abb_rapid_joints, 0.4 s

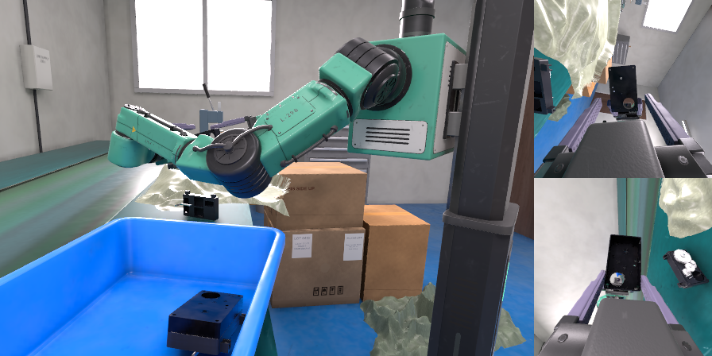R joints 83 39 -95 97 -120 5 -58, 533 98 218, 54 81 -22, -25 -10 -96, 63. L joints 32 41 -10 76 126 -78 31, 550 169 209, 25 -97 -3, 26 4 97, 80. Torso joints 694. Camera -173 752 302, 61 -76 -20, -78 -63 2
T_ROB_R: MoveAbsJ [83.4,39.4,-95.1,96.7,-119.6,4.6,-57.8], vmax, fine, tool0;
T_ROB_R: g_MoveTo 63.1;
T_ROB_L: MoveAbsJ [32.1,40.7,-9.7,76.3,126.2,-78.4,31.0], vmax, fine, tool0;
T_ROB_L: g_MoveTo 80.0;
Set_torso [694.5];

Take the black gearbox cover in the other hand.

T_ROB_R: MoveAbsJ [81.4,39.7,-93.4,96.5,-120.3,3.6,-57.8], vmax, fine, tool0;
T_ROB_R: g_MoveTo 53.1;
T_ROB_L: MoveAbsJ [32.0,39.6,-9.7,75.7,126.3,-77.3,30.3], vmax, fine, tool0;
